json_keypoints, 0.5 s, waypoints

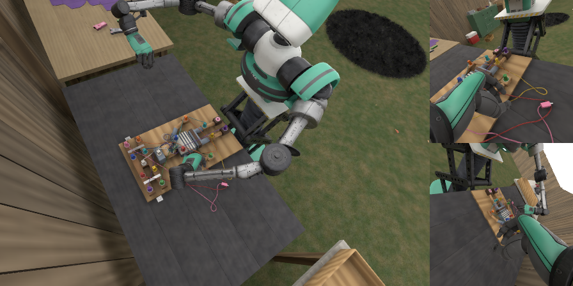R 454 -345 224, 19 8 -98, -39 92 0, 11, tips 22 31 124, 21 63 126, 5 50 120, -9 33 67, -20 34 60. L 455 169 72, -30 22 -93, 61 79 -1, 8, tips 22 -31 124, 21 -63 126, 5 -45 116, -9 -33 67, -20 -34 60. Base. Camera 671 409 928, -34 -33 -88, -83 55 12
{"right": {"points": [431.5, -354.9, 341.4, 460.2, -359.3, 224.0, 448.1, -330.8, 224.0], "thumb": [22.1, 30.8, 124.5], "index": [21.1, 63.3, 125.8], "middle": [4.8, 50.4, 119.9], "ring": [-9.1, 32.6, 66.9], "little": [-19.7, 34.1, 60.1]}, "left": {"points": [491.2, 142.3, 183.2, 463.7, 179.8, 71.7, 446.4, 157.4, 72.1], "thumb": [21.6, -30.7, 124.2], "index": [21.1, -63.3, 125.8], "middle": [4.7, -44.7, 116.4], "ring": [-8.9, -32.9, 66.9], "little": [-19.6, -34.5, 60.2]}, "base": [0.0, 0.0, 0.000]}

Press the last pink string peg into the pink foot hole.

{"right": {"points": [431.4, -354.8, 341.6, 460.2, -359.3, 224.2, 448.0, -330.4, 224.2], "thumb": [22.0, 30.9, 124.5], "middle": [4.7, 50.2, 120.3], "ring": [-9.4, 32.5, 66.8], "little": [-19.1, 34.2, 60.2]}, "left": {"points": [471.3, 186.3, 123.9, 430.2, 248.5, 28.8, 409.8, 229.2, 29.2], "thumb": [21.3, -30.6, 125.0], "index": [21.1, -63.2, 125.8], "middle": [4.7, -44.6, 116.3], "ring": [-8.8, -32.9, 67.5], "little": [-19.1, -34.5, 60.2]}}
